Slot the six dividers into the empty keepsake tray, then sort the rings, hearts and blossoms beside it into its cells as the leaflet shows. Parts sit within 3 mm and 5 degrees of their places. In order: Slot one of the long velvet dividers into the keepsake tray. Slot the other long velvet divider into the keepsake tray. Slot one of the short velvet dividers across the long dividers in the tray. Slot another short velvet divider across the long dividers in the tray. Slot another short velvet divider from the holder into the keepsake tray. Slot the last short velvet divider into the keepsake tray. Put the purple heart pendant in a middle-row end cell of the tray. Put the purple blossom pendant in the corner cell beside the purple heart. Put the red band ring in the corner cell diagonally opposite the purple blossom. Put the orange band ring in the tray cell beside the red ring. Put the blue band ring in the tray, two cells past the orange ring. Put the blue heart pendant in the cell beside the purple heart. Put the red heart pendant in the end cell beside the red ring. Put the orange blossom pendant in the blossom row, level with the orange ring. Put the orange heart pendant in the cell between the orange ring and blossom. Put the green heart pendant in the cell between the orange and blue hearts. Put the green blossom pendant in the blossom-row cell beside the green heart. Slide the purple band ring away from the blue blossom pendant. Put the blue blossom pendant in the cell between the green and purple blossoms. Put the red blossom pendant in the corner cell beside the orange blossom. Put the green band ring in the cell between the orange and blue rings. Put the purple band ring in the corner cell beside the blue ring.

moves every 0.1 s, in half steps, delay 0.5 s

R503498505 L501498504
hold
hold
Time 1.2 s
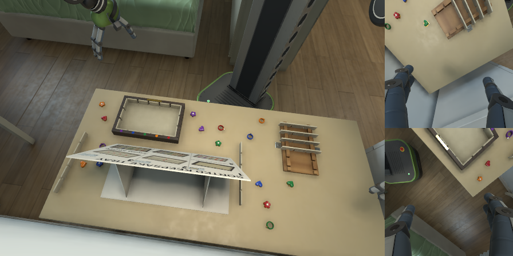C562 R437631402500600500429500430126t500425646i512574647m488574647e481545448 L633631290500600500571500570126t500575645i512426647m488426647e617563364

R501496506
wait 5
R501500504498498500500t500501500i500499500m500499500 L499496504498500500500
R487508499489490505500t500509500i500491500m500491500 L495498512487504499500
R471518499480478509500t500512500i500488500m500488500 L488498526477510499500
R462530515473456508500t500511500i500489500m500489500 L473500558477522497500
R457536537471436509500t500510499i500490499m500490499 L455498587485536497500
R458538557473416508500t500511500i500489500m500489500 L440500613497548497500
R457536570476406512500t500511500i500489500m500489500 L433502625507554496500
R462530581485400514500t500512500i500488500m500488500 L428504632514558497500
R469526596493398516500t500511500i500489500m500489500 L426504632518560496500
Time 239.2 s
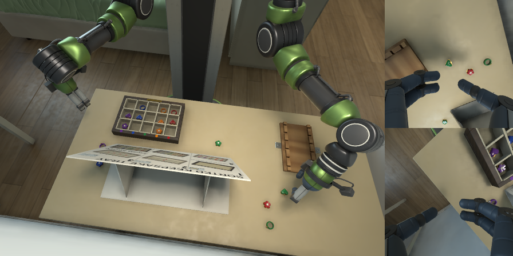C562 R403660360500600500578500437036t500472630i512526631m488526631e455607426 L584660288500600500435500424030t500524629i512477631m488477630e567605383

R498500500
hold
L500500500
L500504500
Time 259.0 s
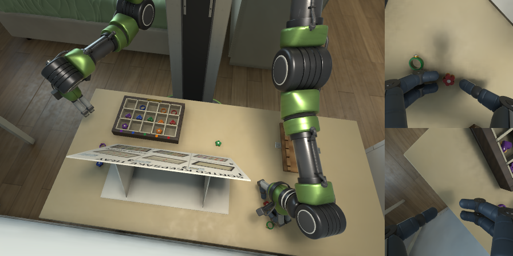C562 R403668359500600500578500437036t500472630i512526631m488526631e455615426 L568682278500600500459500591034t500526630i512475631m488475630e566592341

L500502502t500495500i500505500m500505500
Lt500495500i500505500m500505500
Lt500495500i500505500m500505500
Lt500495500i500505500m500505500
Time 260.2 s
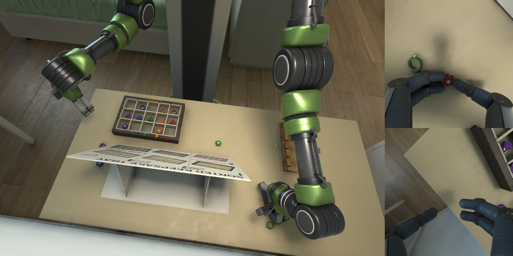C562 R403668359500600500578500437036t500472630i512526631m488526631e455615426 L568683278500600500460500591012t500515630i512485632m488486631e566591340

L500498502496500499500
L499496502491500498500
L499494504478500495500
L499486506466500494500
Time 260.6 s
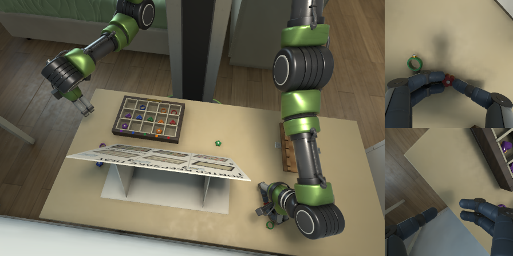C562 R403668359500600500578500437036t500472630i512526631m488526631e455615426 L568683278500600500460500591012t500514629i512485631m488486631e566591340

L499464513455502492500
L500436516451504491500
L502420545453512491500t500497499m500502499
L507416581456522490500t500501502i500500501m500500501
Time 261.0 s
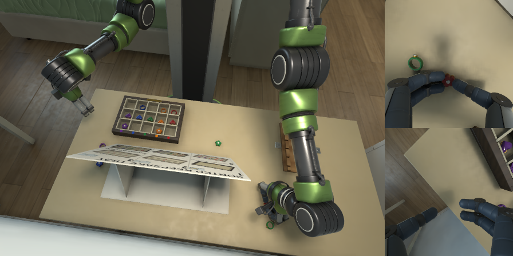C562 R403668359500600500578500437036t500472630i512526631m488526631e455615426 L568683278501600497460503591012t500514629i512485631m488486631e566593342

L510438602469528489500t500497502i500504501m500504501
L506464577484520492500
L502488536495510495500t500496500i500505500m500504500
Lt500496500i500505500m500505500
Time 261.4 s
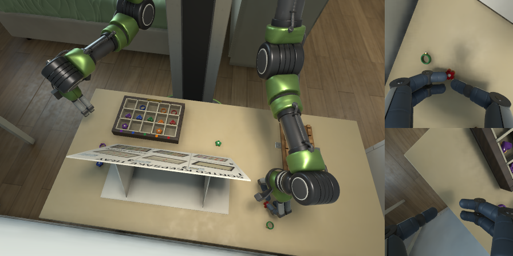C562 R403668359500600500578500437036t500472630i512526631m488526631e455615426 L568676279505595471462529588006t500511628i512488630m488488629e563606362

Lt500499500i500501500m500501500
Lt500497498i500502499m500502499
Lt500496498i500503499m500503499
Lt500496498i500503499
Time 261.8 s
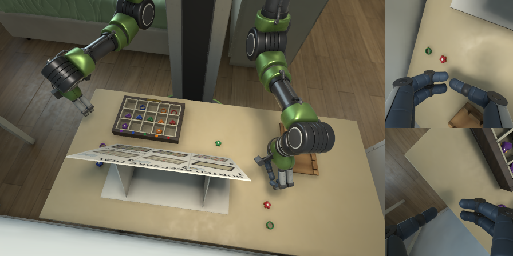C562 R403668360500600500578500437036t500472630i512526631m488526631e455615426 L569665293505589454476546585001t500509630i512491631m488491630e561614388

Rt500501500i500499500m500499500 Lt500499499i500500499m500500499
Lt500509501i500491501m500491501
Lt500517501i500482501m500488500
Rt500501500 Lt500519502i500482501m500482501
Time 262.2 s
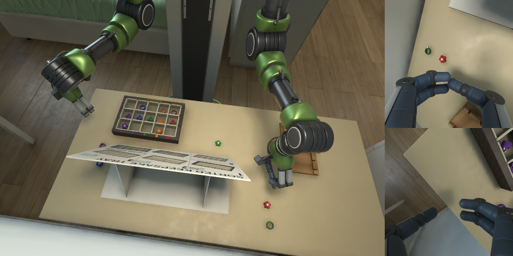C562 R403668359500600500578500437036t500472630i512526631m488526631e455615426 L569666293505589454476546586000t500506629i512494630m488494630e561615389

Lt500515501i500486500m500485501
Lt500509500
Lm500495500
Li500498500
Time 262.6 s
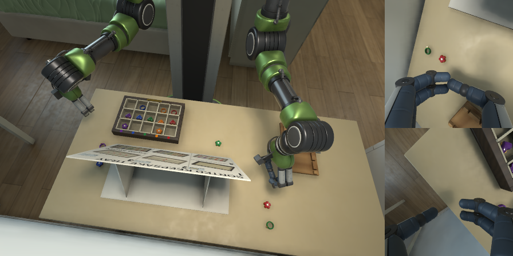C562 R403668359500600500578500437035t500473629i512525631m488525631e455615426 L569666293505589454476546586000t500508628i512491630m488491630e561615389

hold
hold
R512500499500498500500 L500488502496500499500
R534498494500494500500 L501466506488498501500
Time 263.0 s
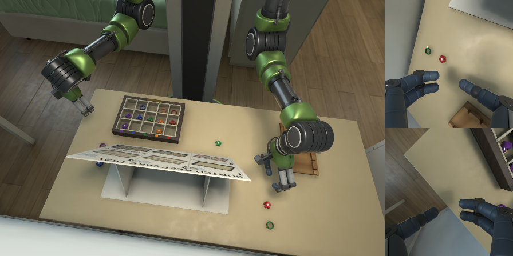C562 R403668359500600500578500437034t500474629i512525631m488525631e455615426 L569666293505589454476546586034t500526630i512475631m488475631e561615389

R565498489500488500500 L506446517482482502500
R598498481500482500500 L512432534482456504500
R628500476498476500500 L519434547487432507500
R648500473494474499500 L525446556495416514500
R658500471485472497500 L529462561503408522500
R662500472478470495500 L531472562508406527500
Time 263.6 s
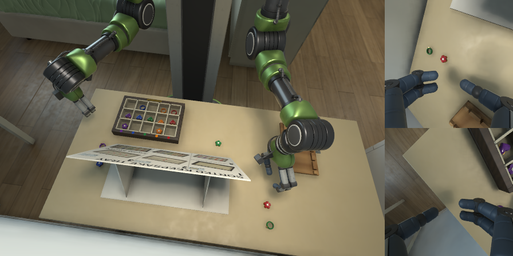C562 R406668359500600500579500438034t500474629i512525631m488525631e455615427 L569664293506587452476548584036t500527629i512474631m488474631e561615391

R662500472477470491500 L531478562511404530500
R662500472478470487500 L531480561516404531500
R661500470480470486500 L533480560518404533500
R661500470484470485500 L532480558520404534500
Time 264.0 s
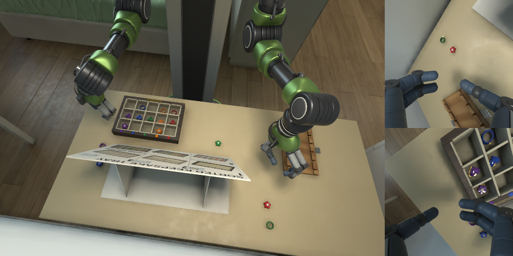C562 R426668354499600499586501449034t500474629i512525631m488525631e452614431 L572652300520584449447553566036t500527629i512474631m488474631e560616400

R663500470489470486500 L535482560522402534500
R663498468491470488500 L535482560520402532500
R663498468494470491500 L535482562513400530500
R663498468499470494500 L534482564502400526500
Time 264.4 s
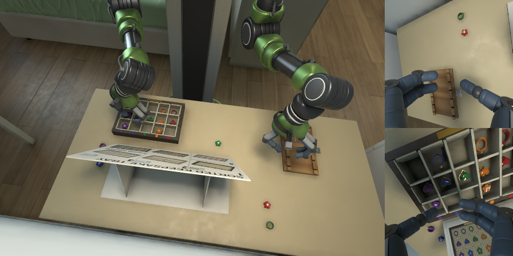C562 R454668349503599487594493466034t500474629i512525631m488525631e444614432 L578648311529591470411537526036t500527629i512474631m488474631e559616404

R663500468502470500500 L532482564494402520500
R663502468505470503500 L529484561491410514500
R649518469511472510500 L523486552492424510500
R627542474516476517500 L517488539493444506500
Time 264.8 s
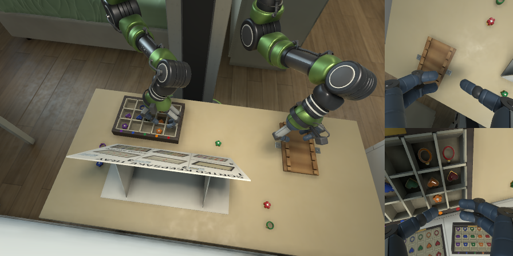C562 R480668343511597480597485482034t500474629i512525631m488525631e445615422 L583645321521598494404519479036t500527629i512474631m488474631e559616403

R590554481520484522500 L510492524494464501500
R549548490520490524500 L505496513
R518530496517496519500
hold
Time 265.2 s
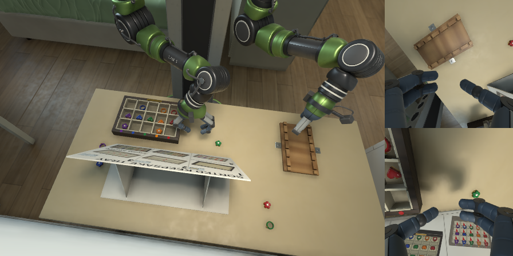C562 R512668336516597483599484502034t500474629i512525631m488525631e459615406 L590642333503600503436505423036t500527629i512474631m488474631e553615411

L497498503500500500500
R499500502
R499500502500500500500 L499498502
hold
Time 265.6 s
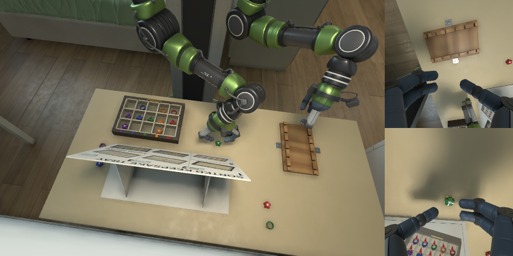C562 R530677332505600495599496512034t500474629i512525631m488525631e479608391 L592641338500600500459500409036t500527629i512474631m488474631e548614417

hold
hold
hold
hold
